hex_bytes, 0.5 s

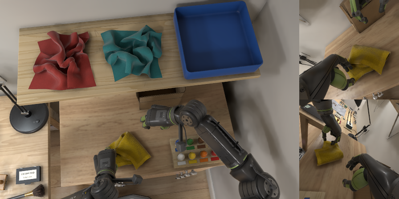R 34 945 215, 0 100 1, -98 0 18, 36, tips 15 21 124, 24 72 125, 7 72 125, -10 40 66, -21 39 59. L -126 1018 93, 1 100 0, 19 0 -98, 27, tips 15 -26 125, 24 -68 126, 6 -68 125, -10 -40 66, -22 -39 59. Base. Camera 1044, 1 95 32, 100 -1 0

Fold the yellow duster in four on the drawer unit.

8008008008008008009FC8008008008008008008008008008008008008008008007FB7F883980A8007FBB82800800800800800800800800800800800800800800800800800800
